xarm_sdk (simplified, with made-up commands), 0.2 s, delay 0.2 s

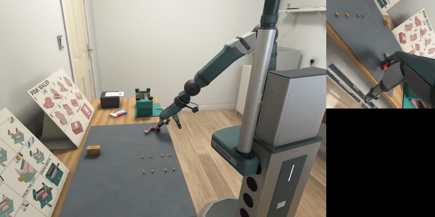R 238 379 27, 18 -9 -98, 17 98 -6, 72, tips 15 -13 123, 15 106 124, 6 44 74. Base. Camera -608 740 527, 86 -34 -39, -36 -93 1
arm.set_servo_cartesian([237.6, 378.7, 27.3, -176.5, 11.2, 170.8])
arm.set_gripper_position(640)
arm.move_thumb(15.2, -12.6, 122.9)
arm.move_index(15.3, 105.7, 123.7)
arm.move_middle(5.9, 43.6, 74.4)
base.move(0.0, 0.0, 0.0)

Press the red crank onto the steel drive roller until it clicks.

arm.set_servo_cartesian([266.5, 373.4, 27.1, -176.5, 11.2, 167.1])
arm.set_gripper_position(639)
arm.move_thumb(15.4, -12.6, 123.0)
arm.move_index(15.5, 105.3, 123.5)
arm.move_middle(5.8, 43.4, 74.6)
